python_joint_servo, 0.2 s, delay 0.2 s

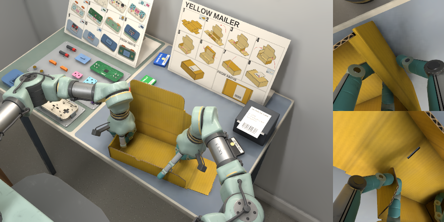R joints 83 32 -83 86 -117 99 91, 546 -125 34, -5 24 -97, -37 90 24, 70, tips 0 1 141, 98 58 126, 0 14 141. L joints 77 24 -78 98 -143 122 129, 492 84 20, -2 1 -100, -16 99 1, 8, tips 0 22 146, 6 -5 146, -5 -5 146. Torso joints 292. Base. Camera 24 -425 1015, 52 36 -78, 57 -82 0
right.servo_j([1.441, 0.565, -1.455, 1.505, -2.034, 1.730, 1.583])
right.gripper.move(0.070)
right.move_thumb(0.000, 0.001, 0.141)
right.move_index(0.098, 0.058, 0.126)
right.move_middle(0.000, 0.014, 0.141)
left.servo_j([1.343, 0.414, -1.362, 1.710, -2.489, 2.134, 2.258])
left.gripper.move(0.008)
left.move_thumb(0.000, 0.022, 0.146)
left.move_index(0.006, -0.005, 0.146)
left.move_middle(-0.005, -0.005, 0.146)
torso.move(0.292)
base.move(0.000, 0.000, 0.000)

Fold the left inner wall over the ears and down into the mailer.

right.servo_j([1.439, 0.567, -1.456, 1.507, -2.038, 1.726, 1.582])
right.gripper.move(0.104)
right.move_thumb(0.000, -0.045, 0.151)
right.move_index(0.098, 0.056, 0.127)
right.move_middle(-0.019, 0.022, 0.142)
left.servo_j([1.343, 0.416, -1.359, 1.714, -2.488, 2.133, 2.260])
left.gripper.move(0.035)
left.move_thumb(0.000, -0.009, 0.128)
left.move_index(-0.029, 0.017, 0.110)
left.move_middle(0.030, 0.017, 0.109)
